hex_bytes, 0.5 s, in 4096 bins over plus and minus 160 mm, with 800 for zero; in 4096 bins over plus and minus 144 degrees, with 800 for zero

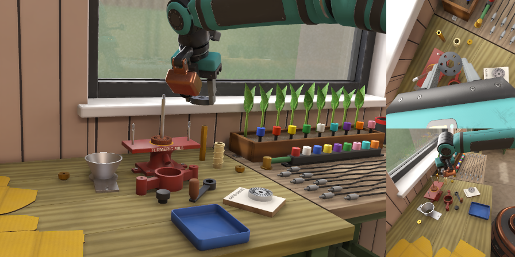R 29 168 1055, 17 90 41, 92 0 -38, 53. Camera 372, 2 23 97, 100 -7 0

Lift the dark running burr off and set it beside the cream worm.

628A37CFD8008008009C8
